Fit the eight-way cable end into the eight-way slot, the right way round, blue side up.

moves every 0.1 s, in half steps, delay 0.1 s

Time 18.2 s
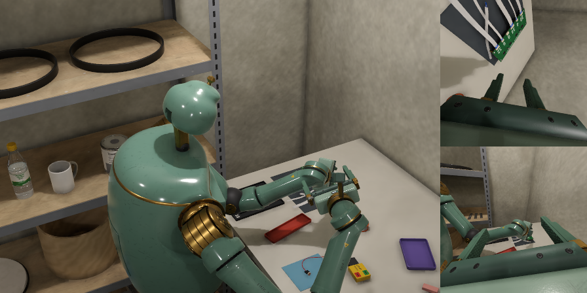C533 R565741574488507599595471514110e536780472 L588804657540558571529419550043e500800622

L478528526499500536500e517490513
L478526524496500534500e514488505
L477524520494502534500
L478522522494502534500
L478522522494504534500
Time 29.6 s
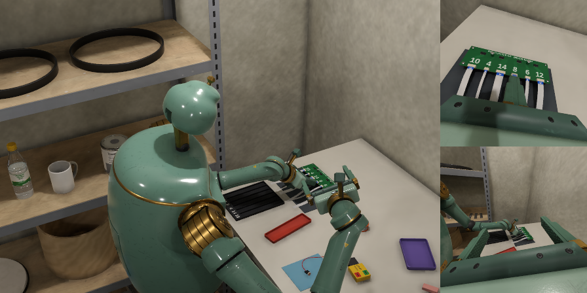C533 R565741574488507599595471514110e536780472 L579832687574557535542500409000e467809661

hold
hold
L500498500500500500516
hold
hold
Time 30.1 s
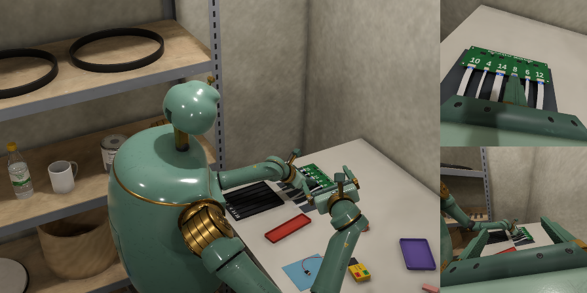C533 R565741574488507599595471514110e536780472 L579832687574557535542500409012e467809661

hold
hold
hold
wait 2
L500500502504502494500
L500498502507504487500
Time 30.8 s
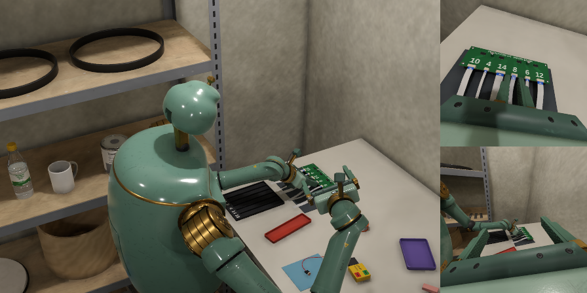C533 R565741574488507599595471514110e536780472 L579832687575557535542500409016e467809661

L502498502507506485500e484504499
L504498504507508485500
L504498504505506490500
L502500502504502496500
L502500500
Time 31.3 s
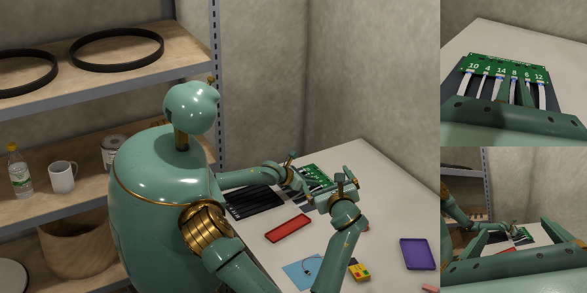C533 R565741574488507599595471514110e536780472 L580832688582546534538501407016e463809662

hold
hold
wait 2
L498498500500500500490
hold
hold
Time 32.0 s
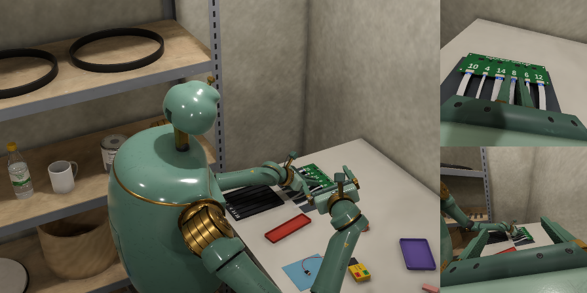C533 R565741574488507599595471514110e536780472 L580832688582546534538502407008e463809661

L500500500
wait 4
L494498498496498506500
L490498495493496513500
L490498495491496519500
L494500496490496523500
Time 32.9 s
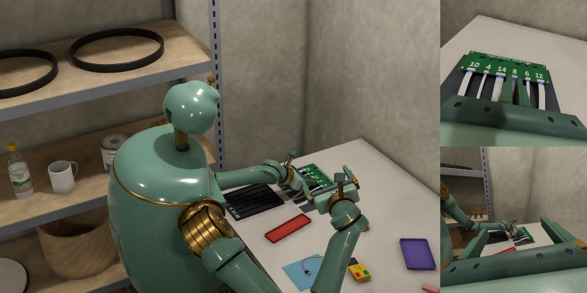C533 R565741574488507599595471514110e536780472 L579832687579551534539501408008e464809662

L498500498490496523500
L500502500491496519500
L502502500495496512500
L502498500496498506500
L500498500
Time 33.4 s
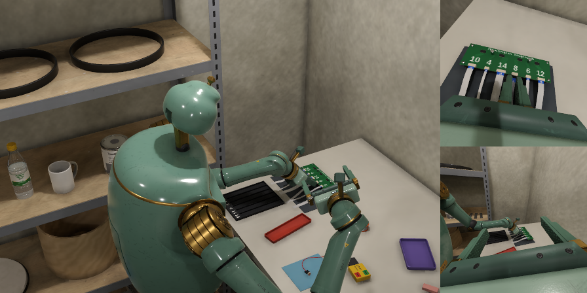C533 R565741574488507599595471514110e536780472 L579832687568566532542501409008e471808662

L500498500498500502500
hold
hold
L498500500
hold
hold
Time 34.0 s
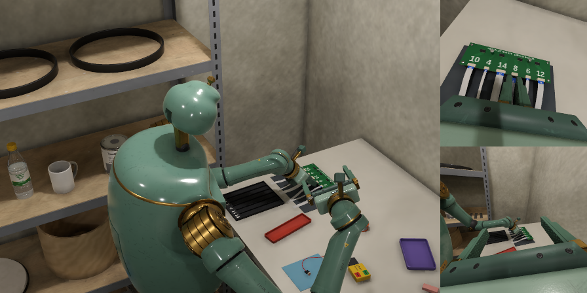C533 R565741574488507599595471514110e536780472 L579832687566568531543500410008e472807662

hold
L502498500502500498500
L504498502
hold
L502498502
L504500502
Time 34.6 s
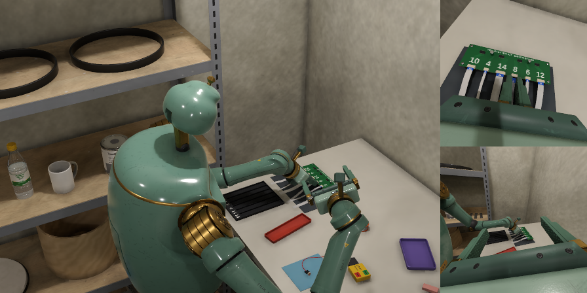C533 R565741574488507599595471514110e536780472 L579832687567567532543500409008e472807662

hold
L502498502
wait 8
L502500502
L504500502
L504500504
L506500504
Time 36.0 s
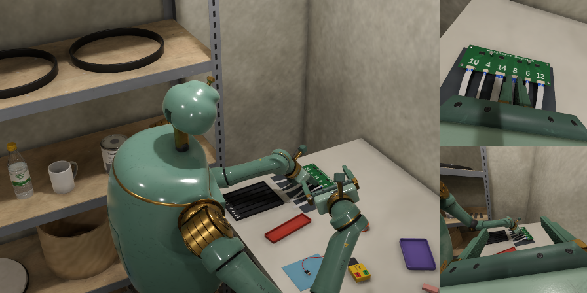C533 R565741574488507599595471514110e536780472 L580832687567567532543500410008e473807662

L506500504
L508500503
hold
L508498505
L508498505
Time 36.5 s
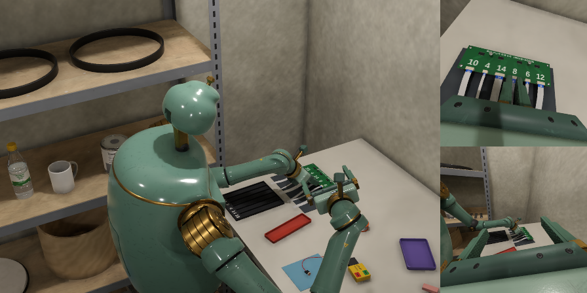C533 R565741574488507599595471514110e536780472 L581832688567568532543500410008e473807663

hold
L506500504
L508500503
hold
L508500505
Le508500493
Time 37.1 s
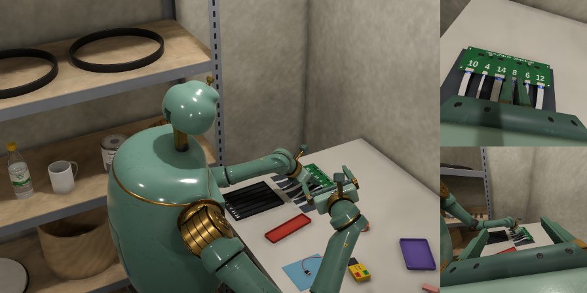C533 R564741574488507599595471514110e536780472 L581832688567568531543500409008e474806663

L502500500500500500500e500500500
hold
hold
hold
hold
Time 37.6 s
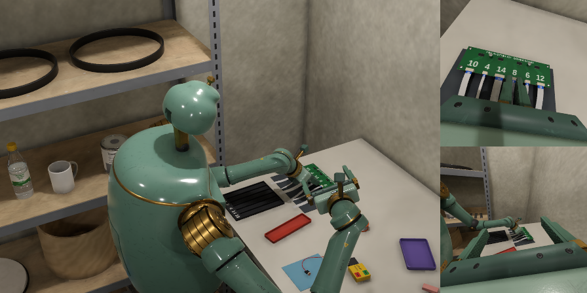C533 R565741574488507599595471514110e536780472 L581832688566568531543500410008e474806663

hold
hold
L502500498
R500500500
L498502500
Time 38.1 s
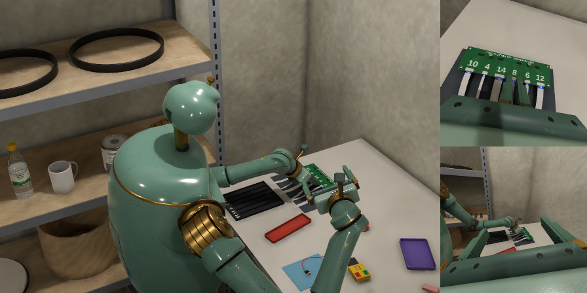C533 R565741574488507599595471514110e536780472 L581832688566568532543500410008e474806663

hold
hold
hold
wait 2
L498500500500500502508
hold
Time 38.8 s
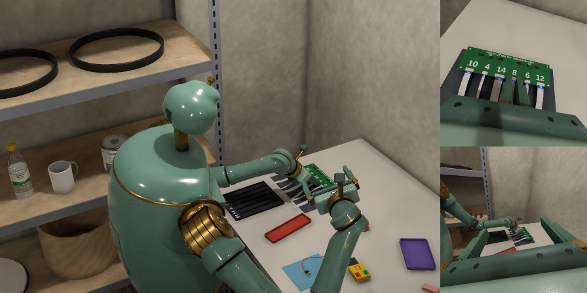C533 R565741574488507599595471514110e536780472 L581832688567568532542500409012e474806663

hold
L500500498
L498496498
L496490498
L494478494
L491464487
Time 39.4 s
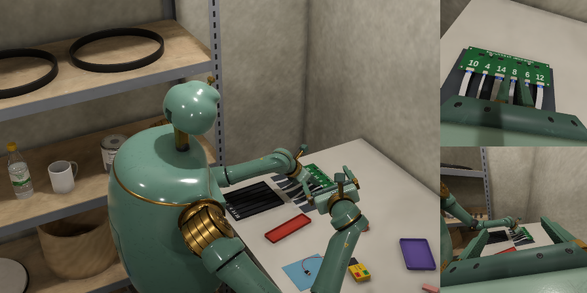C533 R565741574488507599595471514110e536780472 L581831687566568532542501409016e474806663

L488452477500500498521
L488440467
L489438461500500500535e514506475
L493446464e520506470
L496458470e519502479
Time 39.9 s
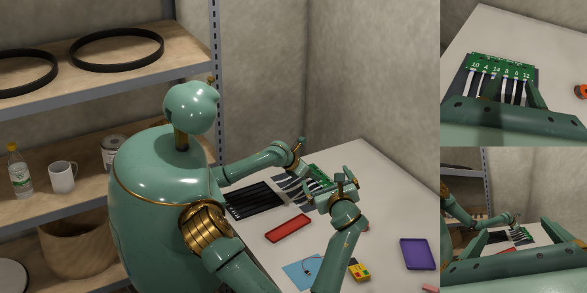C533 R565741574488507599595471514110e536780472 L578818680567567531542500409053e474808660

L498470478
L499484486
L498494494
L500498500500500500503
hold
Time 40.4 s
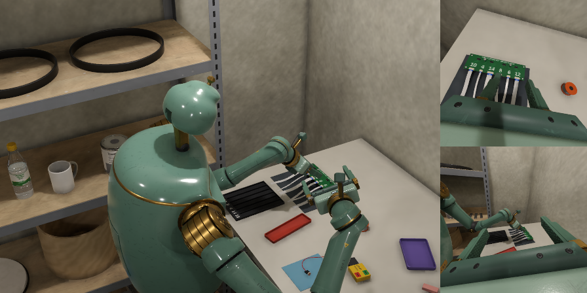C533 R565741574488507599595471514110e536780472 L577811675567568531542500409053e477808656

hold
hold
hold
hold
hold
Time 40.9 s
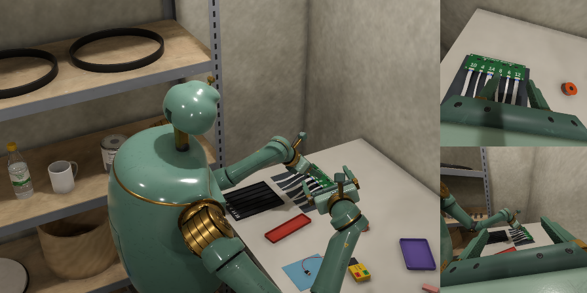C533 R565741574488507599595471514110e536780472 L577811675567568531542500409056e477808656

hold
hold
hold
hold
hold
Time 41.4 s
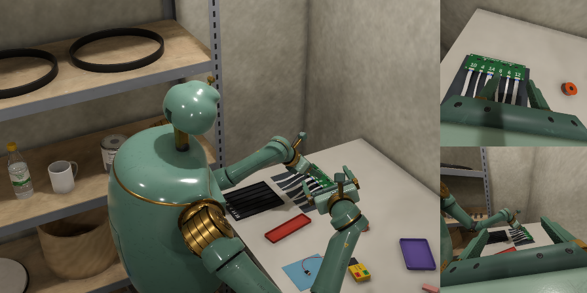C533 R565741574488507599595471514110e536780472 L577811675567568531542501409056e477808656

done
